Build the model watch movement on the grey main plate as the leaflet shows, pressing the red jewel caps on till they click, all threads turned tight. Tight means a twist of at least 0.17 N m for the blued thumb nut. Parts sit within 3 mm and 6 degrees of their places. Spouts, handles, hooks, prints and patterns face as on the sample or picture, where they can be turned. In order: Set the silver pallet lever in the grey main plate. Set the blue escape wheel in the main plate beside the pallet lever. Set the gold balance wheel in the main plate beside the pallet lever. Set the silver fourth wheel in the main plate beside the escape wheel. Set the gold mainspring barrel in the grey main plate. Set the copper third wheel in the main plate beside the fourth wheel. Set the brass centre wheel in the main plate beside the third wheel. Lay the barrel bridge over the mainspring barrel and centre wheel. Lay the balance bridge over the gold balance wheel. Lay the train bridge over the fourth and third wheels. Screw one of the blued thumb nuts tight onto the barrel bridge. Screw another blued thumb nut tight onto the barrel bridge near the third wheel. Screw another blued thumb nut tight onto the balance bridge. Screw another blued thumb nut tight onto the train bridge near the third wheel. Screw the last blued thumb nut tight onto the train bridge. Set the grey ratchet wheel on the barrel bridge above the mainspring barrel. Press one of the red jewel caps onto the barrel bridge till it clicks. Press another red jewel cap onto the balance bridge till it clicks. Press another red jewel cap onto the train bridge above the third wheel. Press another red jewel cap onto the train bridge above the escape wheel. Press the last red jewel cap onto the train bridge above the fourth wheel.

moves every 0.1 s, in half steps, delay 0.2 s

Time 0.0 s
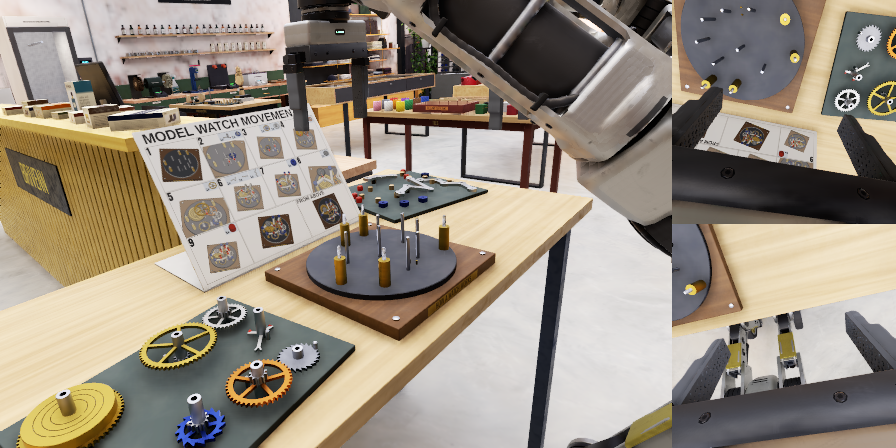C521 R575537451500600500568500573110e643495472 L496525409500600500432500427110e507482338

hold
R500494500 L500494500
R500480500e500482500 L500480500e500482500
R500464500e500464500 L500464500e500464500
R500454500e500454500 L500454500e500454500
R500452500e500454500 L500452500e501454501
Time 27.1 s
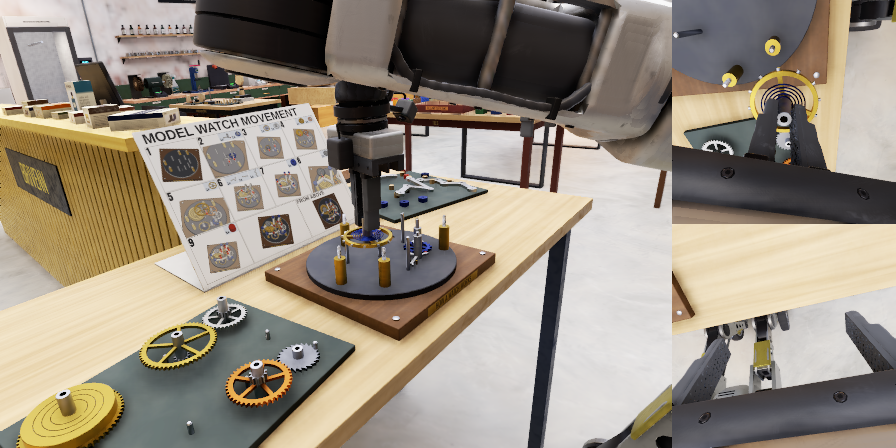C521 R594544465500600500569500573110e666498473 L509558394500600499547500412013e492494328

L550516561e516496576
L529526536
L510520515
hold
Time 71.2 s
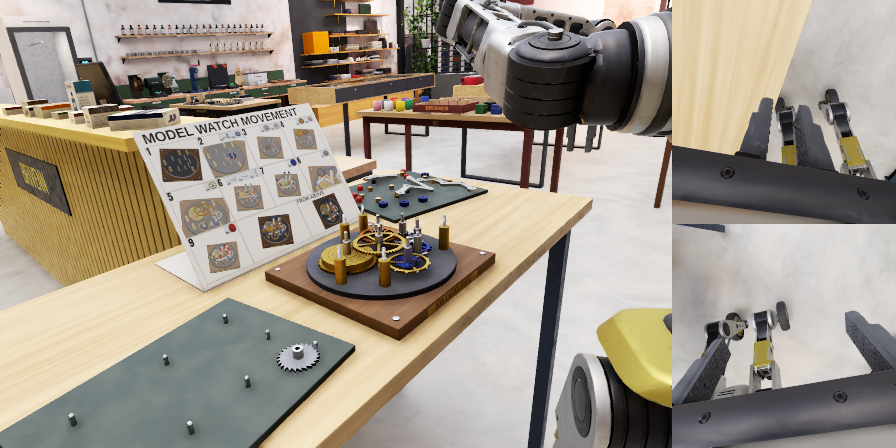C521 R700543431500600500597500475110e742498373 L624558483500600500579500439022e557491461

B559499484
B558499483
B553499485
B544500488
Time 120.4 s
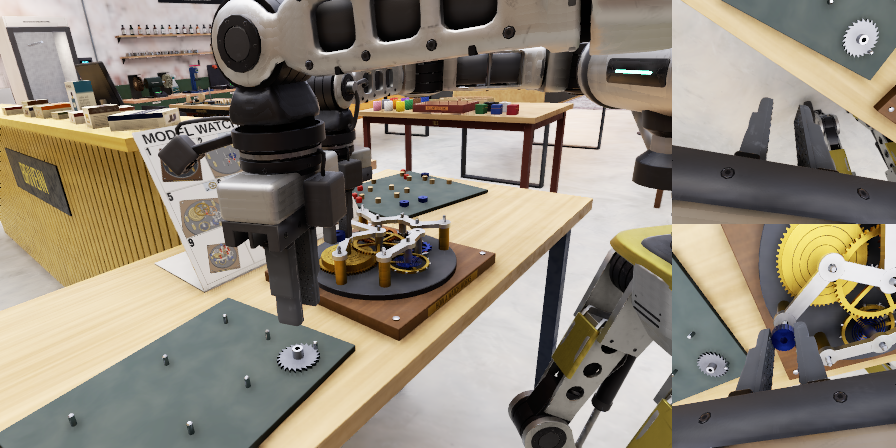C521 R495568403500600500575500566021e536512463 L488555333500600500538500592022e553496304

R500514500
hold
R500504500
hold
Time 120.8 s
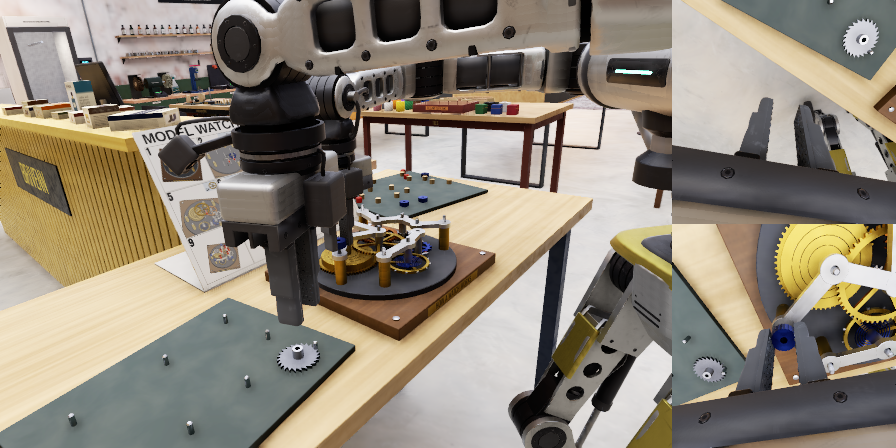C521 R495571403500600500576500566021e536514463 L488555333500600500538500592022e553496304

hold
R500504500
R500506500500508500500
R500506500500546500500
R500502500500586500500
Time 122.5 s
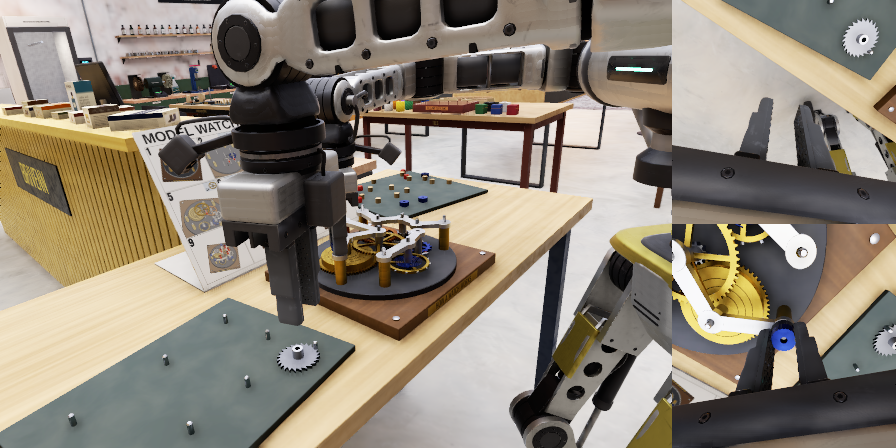C521 R495572403500600500499500400021e536513463 L488555333500600500538500592022e553495304

R500502500500610500500
R500502500500612500500
R500502500500612500500
R500502500500612500500e501492501 Le500502500
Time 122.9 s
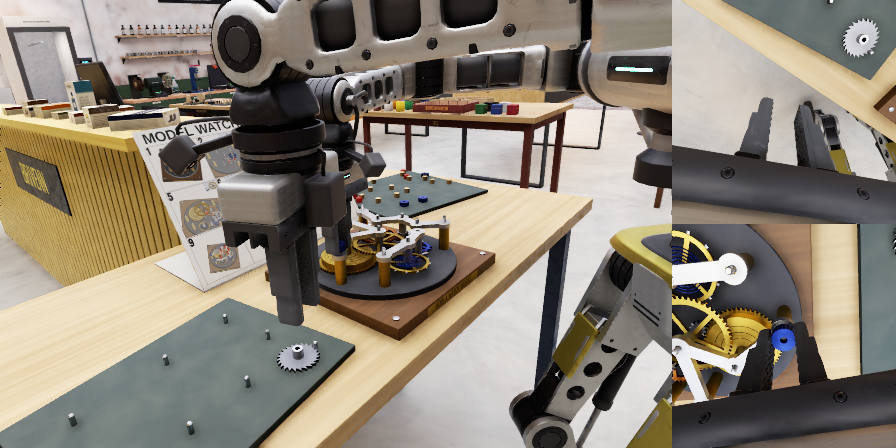C521 R495572404500600500419500442021e536513463 L488555333500600500538500592022e553495304

R500502500500610500500
R500502500500604500500
R500502500500566500500
hold
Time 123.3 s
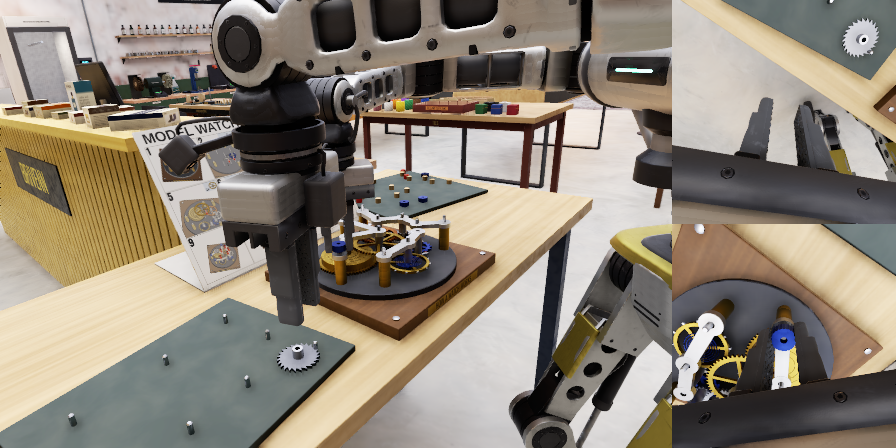C521 R495572404500600500402500519021e536512463 L488555333500600500538500592022e553496304

hold
R500502500500500500500
hold
hold
R500502500500498500510
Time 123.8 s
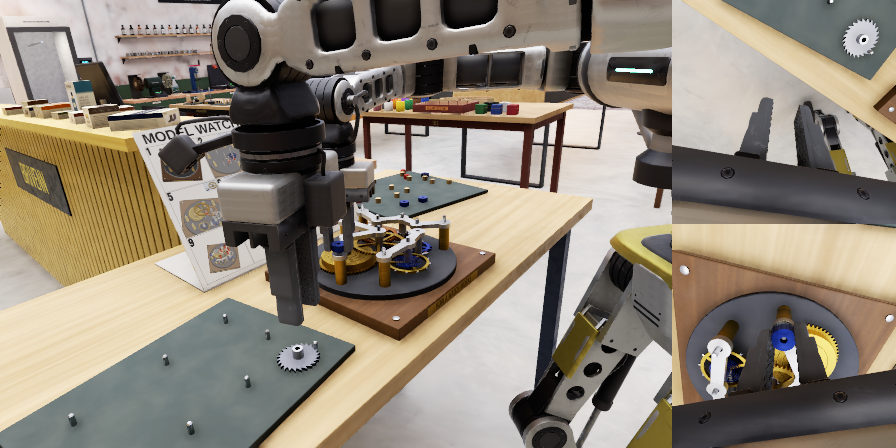C521 R495572404500600500404500529021e536512463 L488555333500600500538500592022e553496304

hold
R500500500
hold
R500498500500492500500
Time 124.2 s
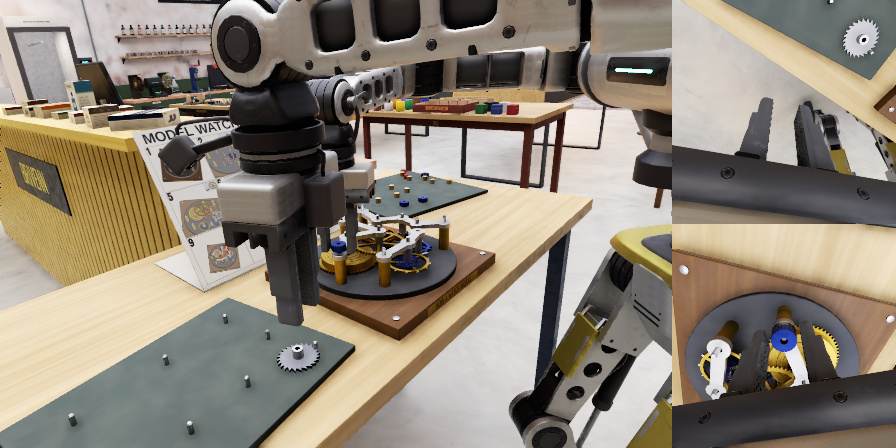C521 R495572404500600500404500529031e536512463 L488555333500600500538500592022e553496304

R500498500500454500500
R500500500500414500500
R500500500500394500500
R500500500500388500500
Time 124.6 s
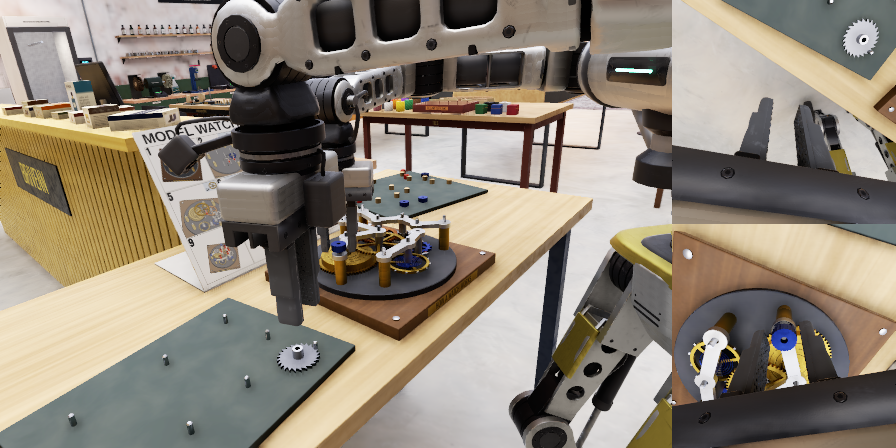C521 R495572404500600500400500496031e536512463 L488555333500600500538500592022e553496304

R500500500500388500500
R500500500500388500500
R499500499499388501500
R499500499499390501500
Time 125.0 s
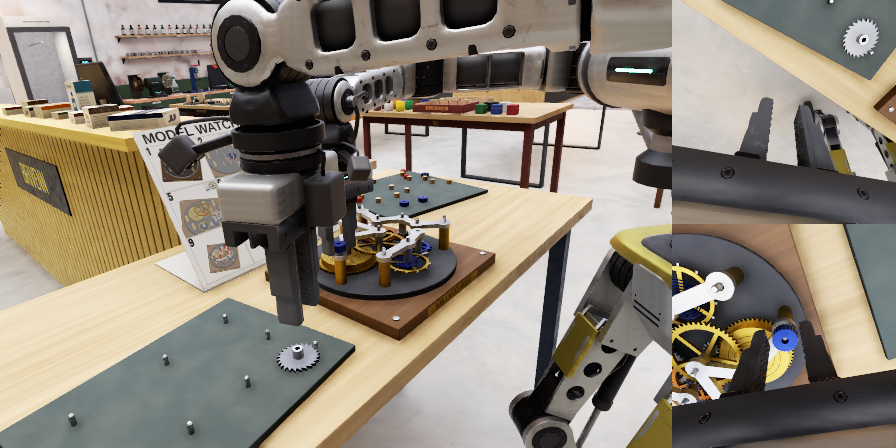C521 R495572404500600500444500417031e536513463 L488555333500600500538500592022e553496304

R500500500500390500500
R500500500500388500500
R500500500500388500500
R500500500500390500500
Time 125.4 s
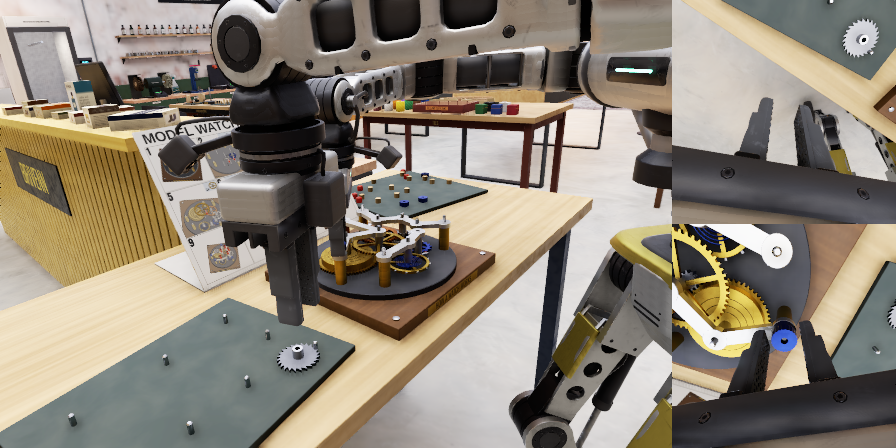C521 R495572403500600500513500401031e536513463 L488555333500600500538500592022e553496304

R500500500500390500500
R500500500500388500500
R500500500500388500500
R500500500500388500500
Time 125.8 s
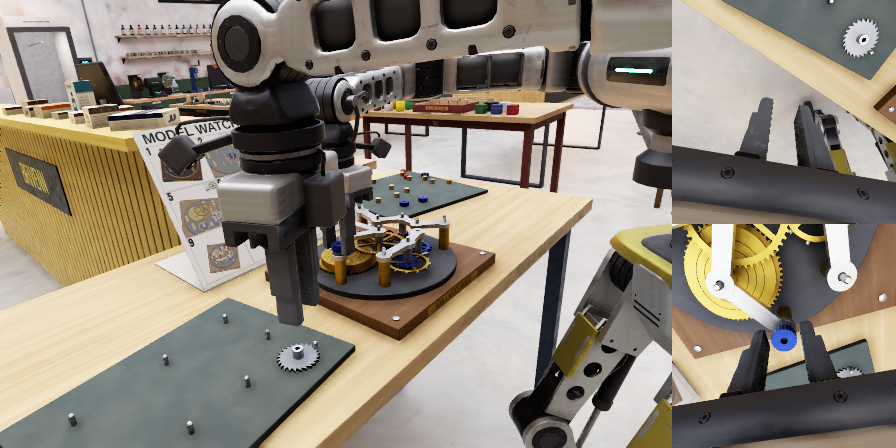C521 R495572404500600500582500443031e536514463 L488555333500600500538500592022e553496304

R500500500500388500500
R500500500500388500500
R500500500500390500500
R500500500500390500500
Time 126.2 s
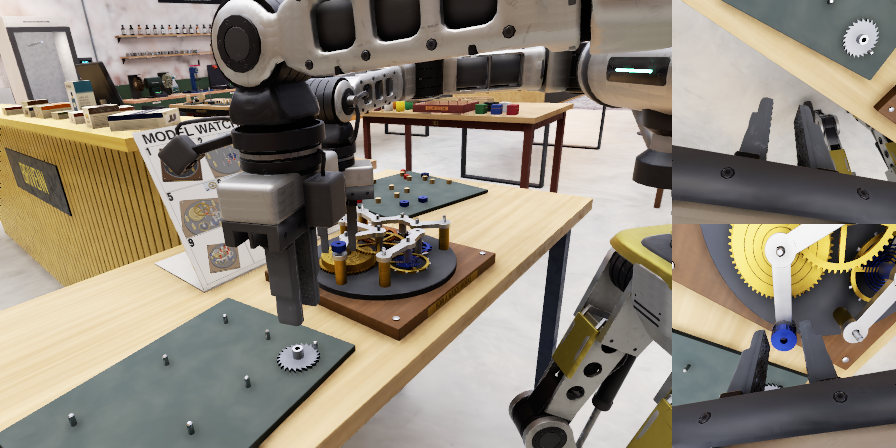C521 R495572403500600500597500522031e536514463 L488555333500600500538500592022e553496304

R500500500500388500500
R500500500500388500500
R500500500500390500500
R500500500500390500500
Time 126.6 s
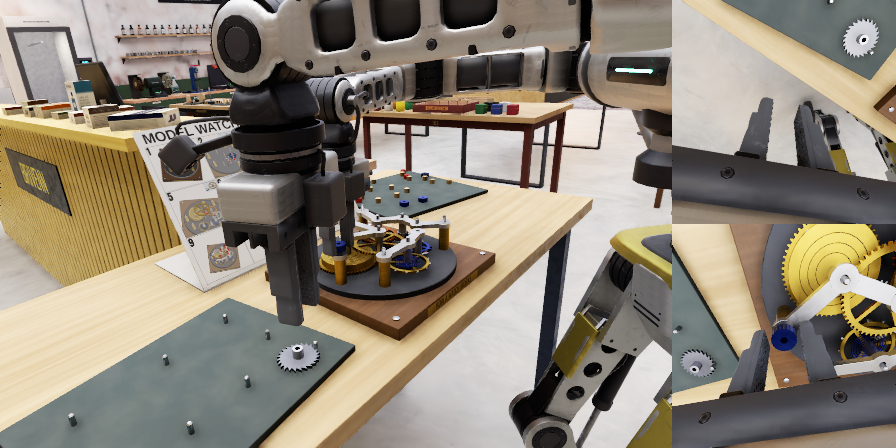C521 R495572403500600500549500587031e536514463 L488555333500600500538500592022e553496304

R500500500500388500500
R500500500500388500500
R500500500500388500500
R500500500500396500500
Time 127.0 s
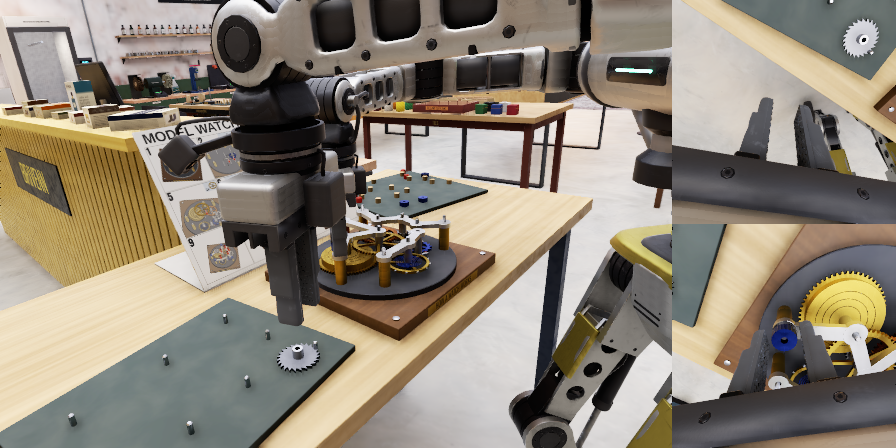C521 R495572403500600500469500595031e536514463 L488555333500600500538500592022e553496304

R499500501500436500500
R499500501500476500500
R500500500
R500500500500500500470
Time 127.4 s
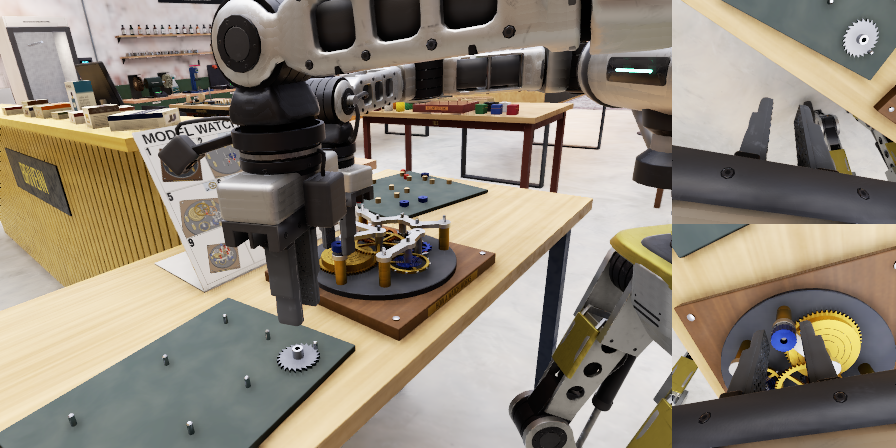C521 R495572404500600500427500568031e536515463 L488555333500600500538500592022e553496304

hold
R500500500
hold
R500500500500508500500
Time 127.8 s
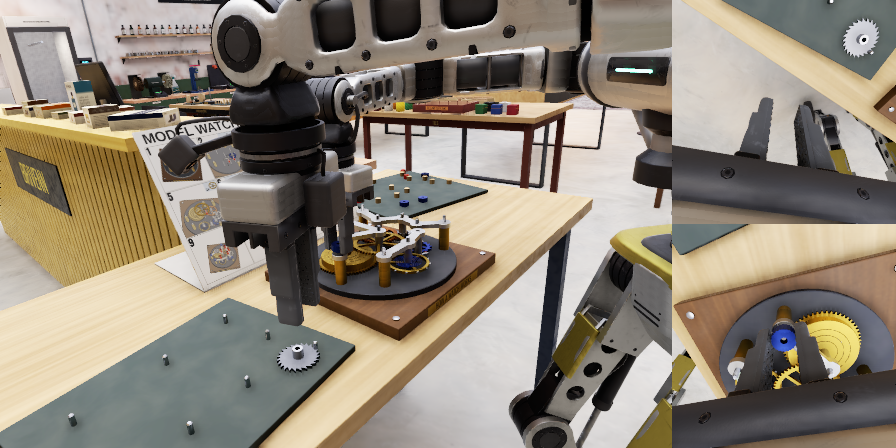C521 R495572403500600499427500568022e536515463 L488555333500600500538500592022e553496304

R500500500500546500500
R500500500500588500500
R500500500501608499500
R500500500501612499500
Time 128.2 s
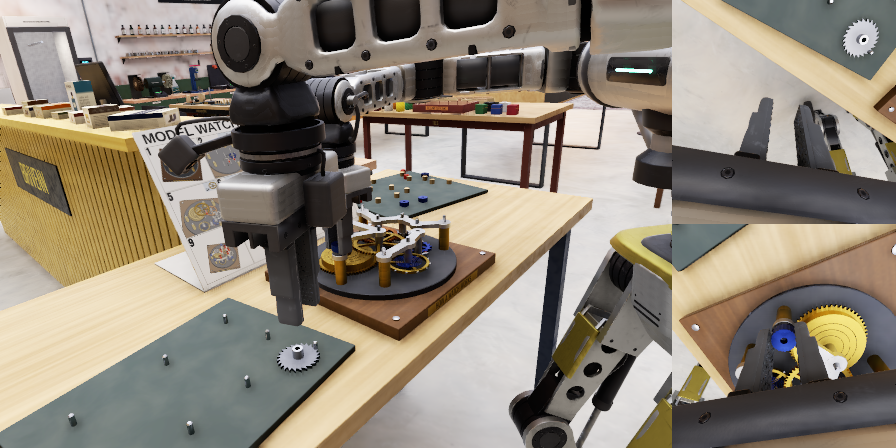C521 R495572403500600500463500593022e536515463 L488555333500600500538500592022e553496304

R500500500500612500500
R500500500500610500500
R500500500500610500500
R500500500500612500500
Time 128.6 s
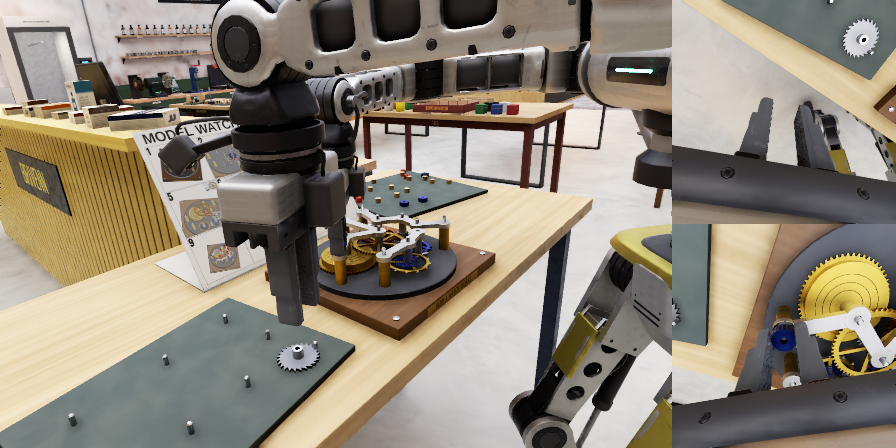C521 R495572403500600500534500594022e536515463 L488555333500600500538500592022e553496304

R500500500500612500500
R500500500500612500500
R500500500500612500500e499492499
R500500500500612500500
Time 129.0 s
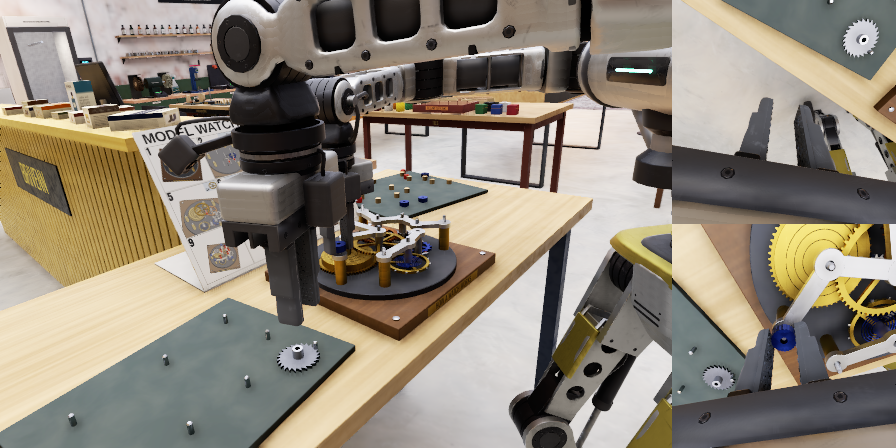C521 R495572403500600500592500538022e536515463 L488555333500600500538500592022e553496304

R500500500500610500500
R500500500500610500500
R500500500500612500500
R500500500500612500500
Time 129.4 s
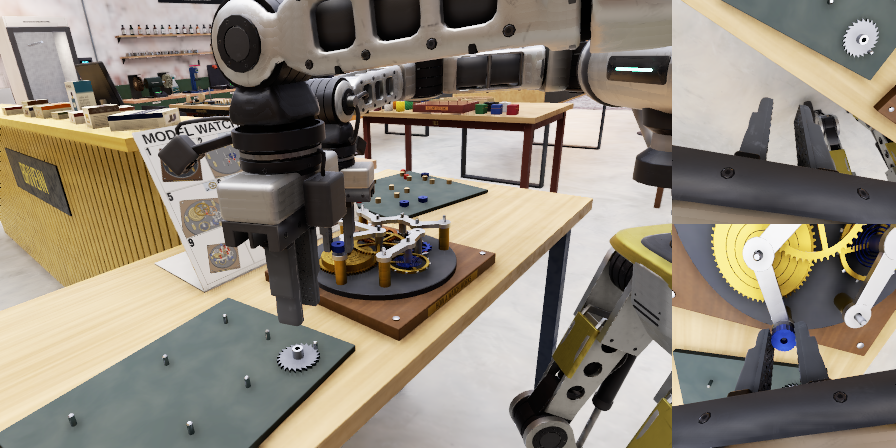C521 R495572403500600500591500458022e536514463 L488555333500600500538500592022e553495304

R500500500500612500500
R500500500500612500500
R500500500500612500500
R500500500500610500500
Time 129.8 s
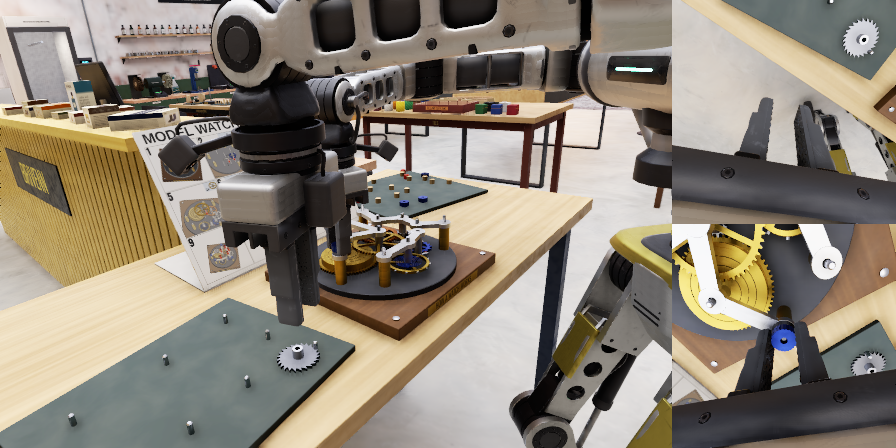C521 R495572403500600500529500404022e536514463 L488555333500600500538500592022e553495304

R500500500500610500500
R500500500500612500500
R500500500500612500500
R500500500500612500500
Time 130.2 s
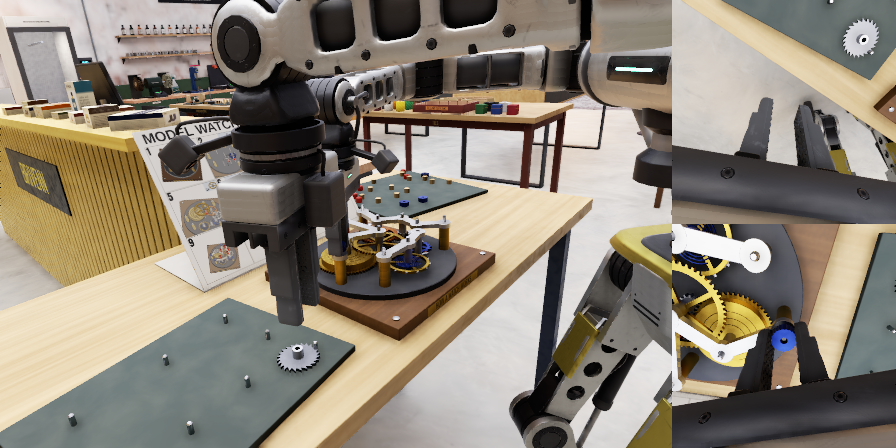C521 R495572403500600500449500414022e536513463 L488555333500600500538500592022e553495304

R500500500500612500500
R500500500500612500500e500492500 Le500502500
R500500500500612500500
R500500500500604500500
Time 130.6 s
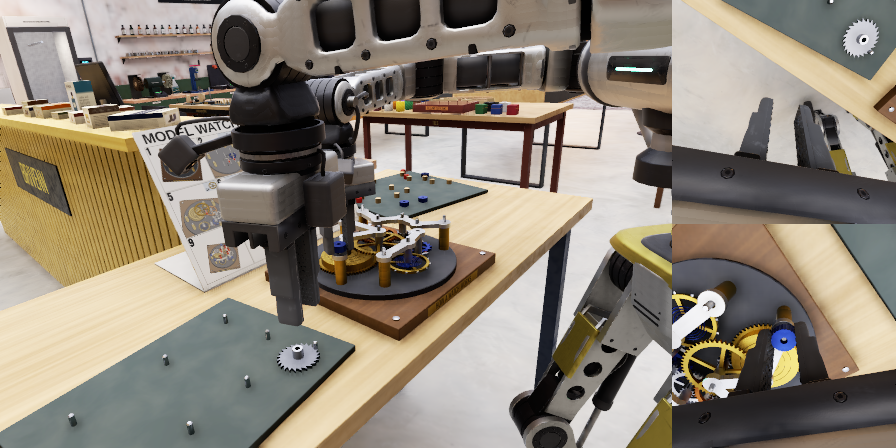C521 R495572403500600500402500479022e536513463 L488555333500600500539500592022e553496304

R500500500500564500500
R500500500500524500500
hold
hold
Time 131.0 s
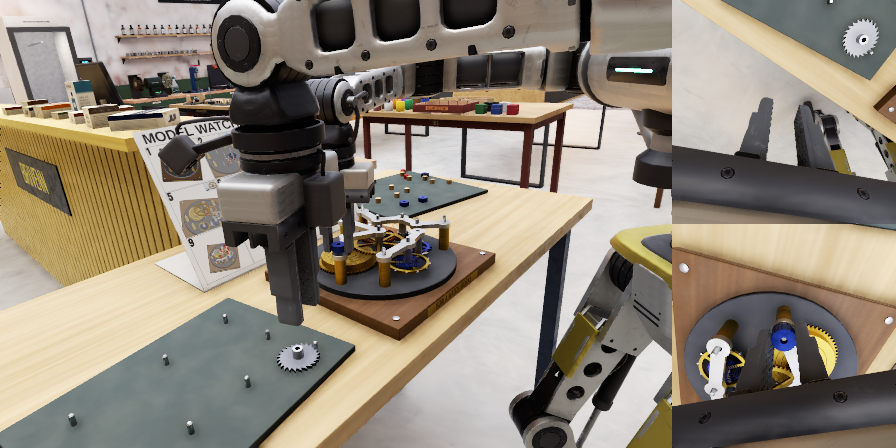C521 R495572403500600500404500529022e536512463 L488555333500600500538500592022e553496304

R500500500500498500510
R500500500500500500509
hold
hold
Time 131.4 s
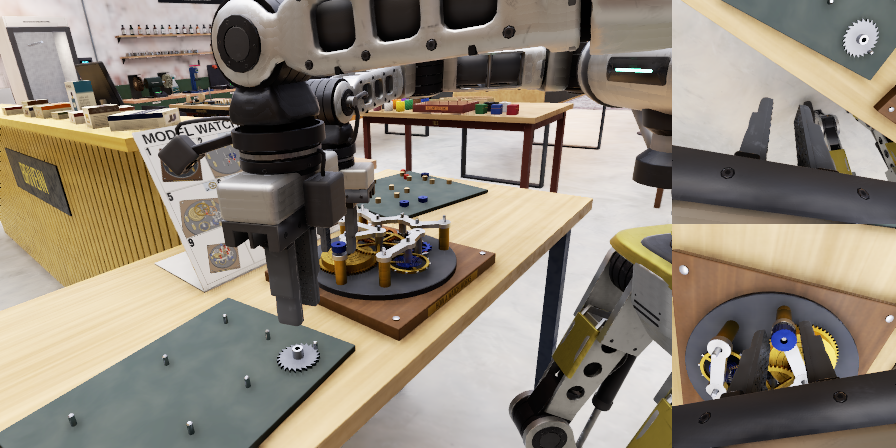C521 R495572403500600500404500529031e536512463 L488555333500600500538500592022e553496304

R500500500500492500500
R500500500500452500500
R500500500500412500500
R500500500500394500500
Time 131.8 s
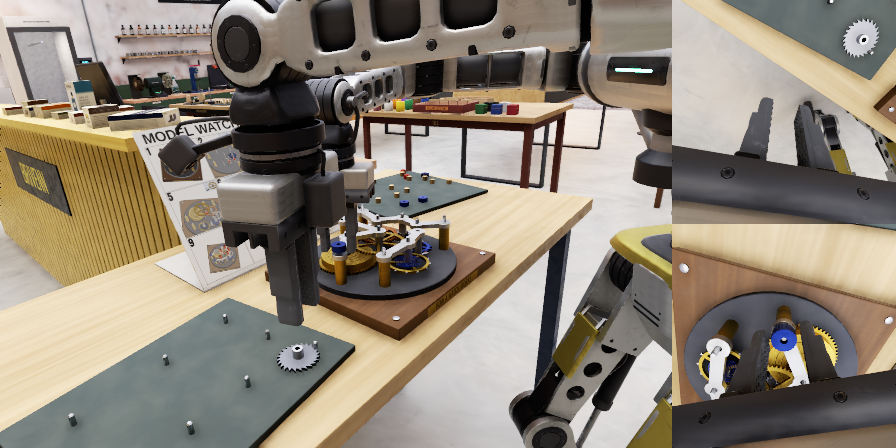C521 R495572403500600500401500515031e536512463 L488555333500600500538500592022e553496304

R500500500500390500500
R500500500500388500500
R500500500500388500500
R500500500500388500500
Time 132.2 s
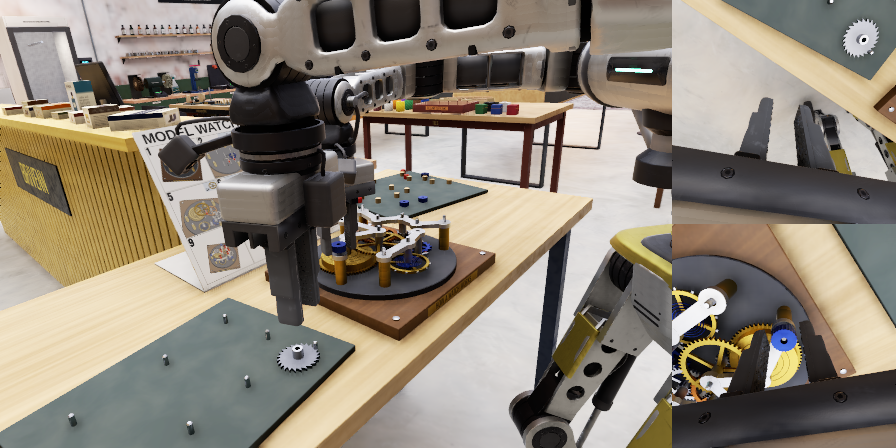C521 R495572403500600500428500431031e536513463 L488555333500600500538500592022e553496304

R500500500500388500500
R500500500500390500500
R500500500500390500500
R500500500499388499500
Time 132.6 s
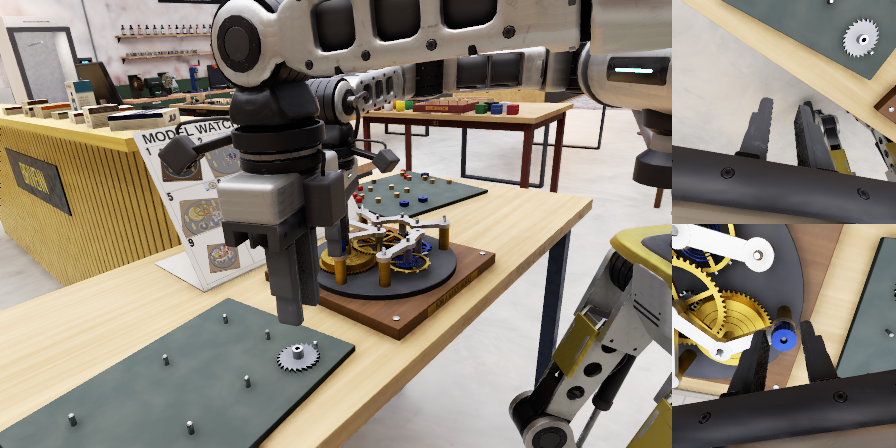C521 R495572403500600500492500400031e536513463 L488555333500600500538500592022e553496304

R500500500499388499500
R500500500500388500500
R500500500500388500500
R500500500500390500500
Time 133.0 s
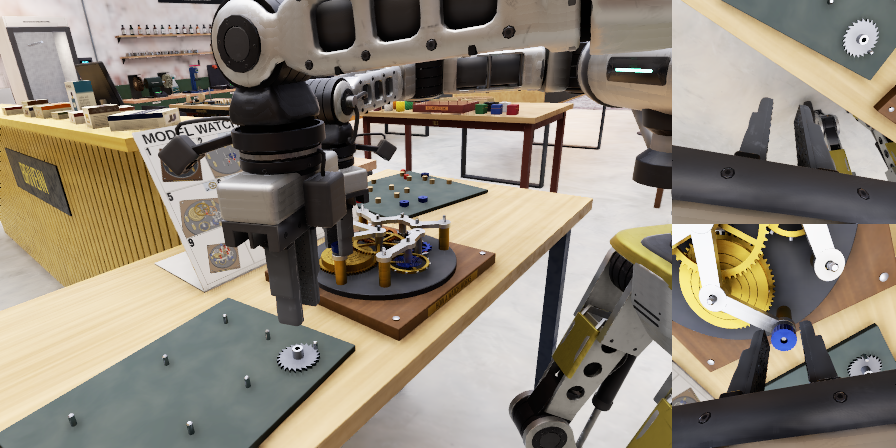C521 R495572404500600500576500435031e536514463 L488555333500600500538500592022e553496304

R500500500500390500500
R500500500500388500500
R500500500500388500500
R500500500500388500500
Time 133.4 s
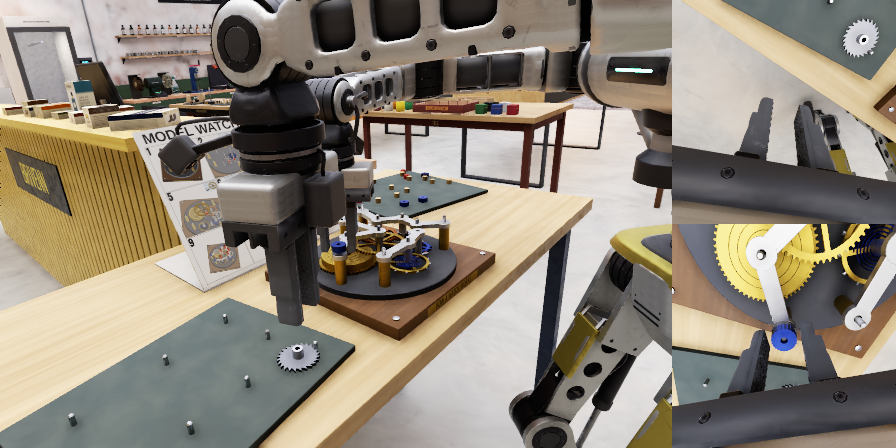C521 R495572403500600500599500512031e536514463 L488555333500600500538500592022e553496304

R500500500500388500500
R500500500500390500500
R500500500500390500500
R500500500500388500500
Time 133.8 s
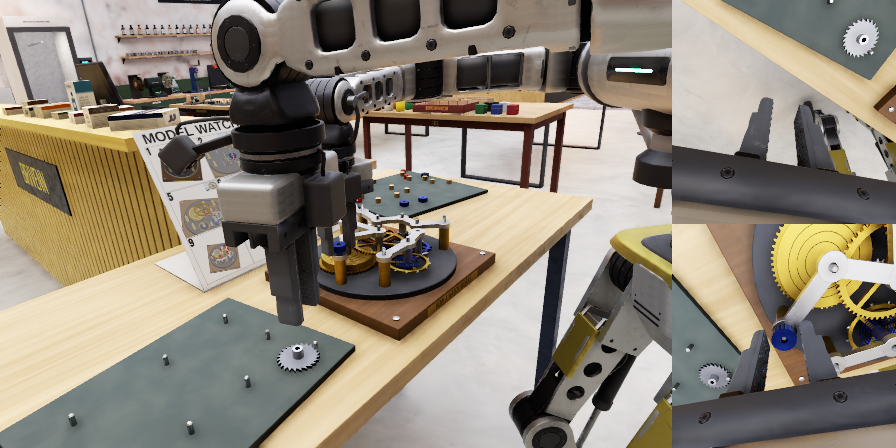C521 R495572403500600500566500575031e536514463 L488555333500600500538500592022e553496304

R500500500500388500500
R500500500500390500500
R500500500500390500500
R500500500500388500500
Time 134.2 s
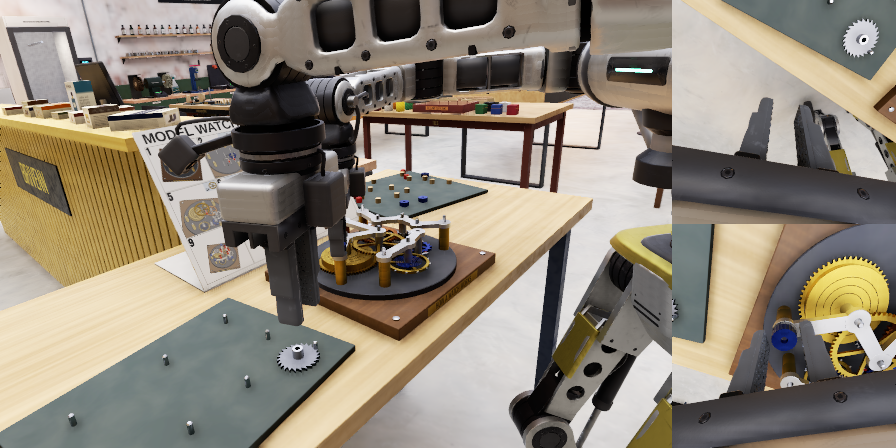C521 R495572403500600500490500599031e536514463 L488555333500600500538500592022e553496304

R500500500500396500500
R500500500500434500500
hold
hold
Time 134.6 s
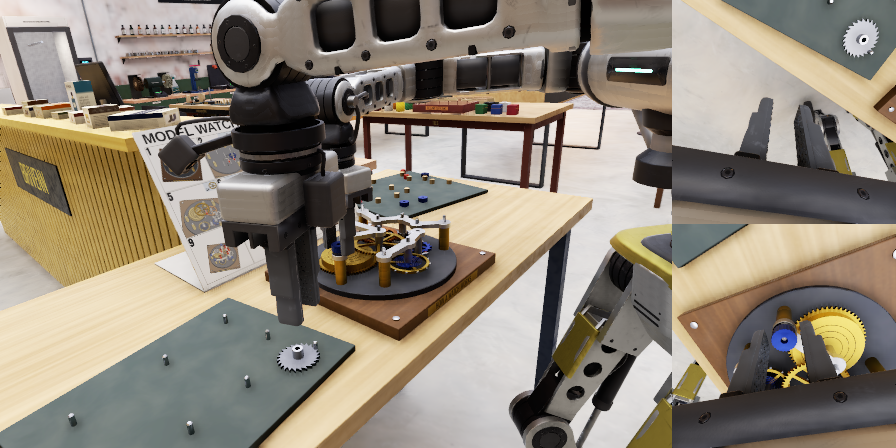C521 R495572403500600500428500570031e536515463 L488555333500600500538500592022e553496304

R500500500500500500470
hold
R500500500
hold
